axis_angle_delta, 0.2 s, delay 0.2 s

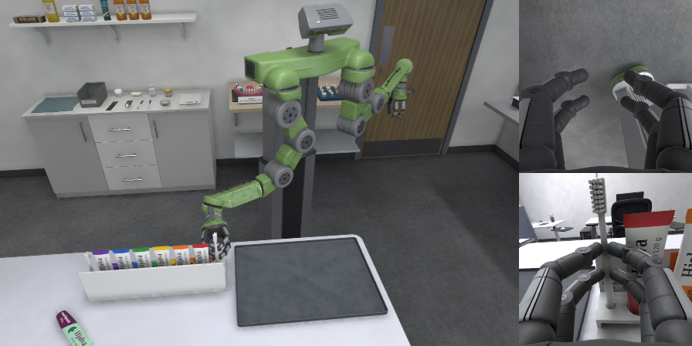R 295 -618 138, 90 -43 0, -43 -90 -6, 3, tips 18 -10 146, 18 9 147, -18 12 146, -18 -9 147. L -16 648 187, 0 0 -100, 86 -51 0, 40, tips 18 28 147, 18 -28 147, -18 -28 146, -18 28 147. Base. Camera 1089 -971 1005, -70 46 -55, 56 83 -1

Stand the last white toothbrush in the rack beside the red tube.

right position: 0.0 0.0 -2.9; rotation: 0.87 0.25 -0.42 0.1; gripper: 0.0; thumb: 0.0 0.5 -0.2; index: 0.0 -0.7 -0.3; middle: 0.0 -0.8 -0.3; ring: 0.0 0.9 -0.4
left position: 0.0 0.0 0.0; rotation: -0.58 0.81 0.02 0.1; gripper: 4.0; thumb: 0.0 0.0 0.0; index: 0.0 0.0 0.0; middle: 0.0 0.0 0.0; ring: 0.0 0.0 0.0
base: 0.0 0.0 0.0
